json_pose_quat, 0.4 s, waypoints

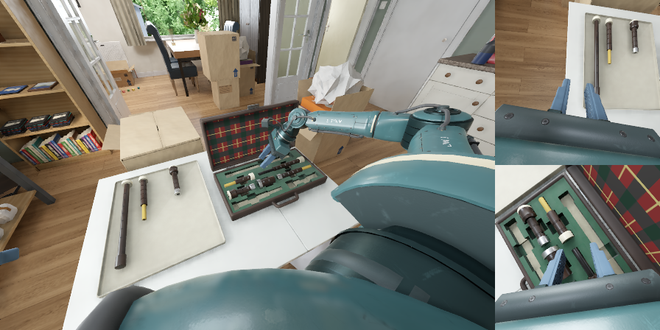R 472 -380 100, 28 44 -85, 85 -53 0, 42. L 432 257 219, 58 -19 -79, -32 -95 -1, 25. Base. Head -35 43. Camera 97 -47 539, 60 -41 -68, -57 -82 0
{"right": {"position": [0.472, -0.380, 0.100], "rotation": [0.130, -0.842, -0.465, -0.240], "gripper": 0.042}, "left": {"position": [0.432, 0.257, 0.219], "rotation": [0.050, 0.934, -0.157, 0.318], "gripper": 0.025}, "base": [0.000, 0.000, 0.000], "head": [-0.603, 0.750]}

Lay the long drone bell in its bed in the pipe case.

{"right": {"position": [0.525, -0.242, 0.098], "rotation": [0.073, -0.927, -0.241, -0.277]}, "left": {"position": [0.432, 0.256, 0.219]}}
